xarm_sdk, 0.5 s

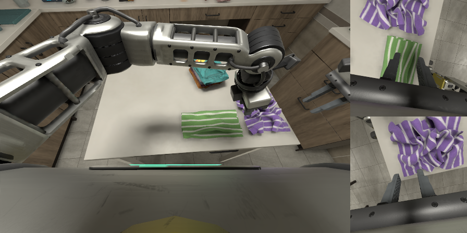R 322 -461 1004, -1 17 -99, 100 5 0, 34. L 315 -235 1004, 2 -38 -93, -100 -6 0, 34. Base. Head 0 62. Camera 104 0 1331, 47 0 -88, 0 -100 0
right.set_servo_cartesian([321.8, -460.6, 1004.0, 179.8, -9.8, 93.1])
right.set_gripper_position(266)
left.set_servo_cartesian([315.5, -234.7, 1003.5, -179.8, -22.2, -86.8])
left.set_gripper_position(265)
base.move(0.0, 0.0, 0.0)
head.move(-0.1, 62.0)

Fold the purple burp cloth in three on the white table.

right.set_servo_cartesian([315.4, -480.8, 959.1, 179.9, -6.3, 93.1])
left.set_servo_cartesian([298.6, -273.3, 965.6, -180.9, -31.1, -84.2])
left.set_gripper_position(298)
base.move(0.1, 0.0, 0.0)
